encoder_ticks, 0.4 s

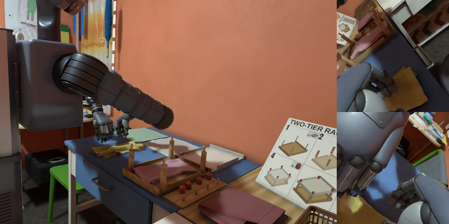R joints 63 4 -78 80 76 -61 -24, 464 158 65, 0 -2 -100, -3 100 -2, 28, tips 15 25 124, 21 68 126, 4 69 125, -12 69 122, -28 72 109. L joints 51 70 -76 127 93 -47 -44, 341 166 64, 0 -6 -100, -2 100 -6, 28, tips 15 -26 124, 21 -68 125, 4 -68 125, -13 -69 122, -27 -71 109. Torso joints 674. Base. Camera -247 -877 432, 70 69 -18, 71 -70 7
2768,2097,1161,2953,2911,1359,1780,28,15,25,124,21,68,126,4,69,125,-12,69,122,-28,72,109,2625,2844,1188,3492,3105,1511,1549,28,15,-26,124,21,-68,125,4,-68,125,-13,-69,122,-27,-71,109,674,0,0,2048

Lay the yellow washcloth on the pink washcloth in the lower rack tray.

2771,2078,1156,2938,2903,1355,1795,28,15,25,124,21,68,126,4,68,125,-12,68,122,-28,72,109,2614,2861,1194,3481,3147,1520,1492,28,15,-26,124,21,-68,125,4,-68,125,-13,-69,122,-27,-71,109,674,0,0,2048
